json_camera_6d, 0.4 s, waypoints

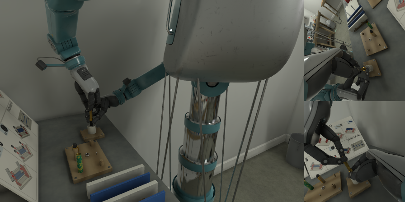R -218 68 677, -14 72 -68, -99 -8 12, 0, tips 15 35 124, 16 56 125, 7 45 62. L -217 15 651, -11 76 64, -83 -43 37, 0, tips 23 -45 123, 24 -56 126, 6 -49 123. Base. Camera 1157, 3 -94 -33
{"right": {"position": [-0.218, 0.068, 0.677], "rotation": [-0.035, -0.692, -0.721, -0.989, -0.079, 0.124], "gripper": 0.000, "thumb": [0.015, 0.035, 0.124], "index": [0.016, 0.056, 0.125], "middle": [0.007, 0.045, 0.062]}, "left": {"position": [-0.217, 0.015, 0.651], "rotation": [-0.553, 0.491, -0.674, -0.827, -0.426, 0.367], "gripper": 0.000, "thumb": [0.023, -0.045, 0.123], "index": [0.024, -0.056, 0.126], "middle": [0.006, -0.049, 0.123]}, "base": [0.000, 0.000, 0.000]}

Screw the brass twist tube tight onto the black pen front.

{"right": {"position": [-0.219, 0.068, 0.678], "rotation": [-0.034, -0.691, -0.722, -0.989, -0.081, 0.124], "gripper": 0.000, "thumb": [0.017, 0.055, 0.117], "index": [0.019, 0.041, 0.119], "middle": [0.007, 0.045, 0.062]}, "left": {"position": [-0.215, 0.016, 0.652], "rotation": [0.076, 0.563, -0.823, -0.949, -0.214, -0.233], "gripper": 0.021, "thumb": [0.014, -0.028, 0.124], "index": [0.024, -0.064, 0.125], "middle": [0.006, -0.065, 0.125]}, "base": [0.000, 0.000, 0.000]}
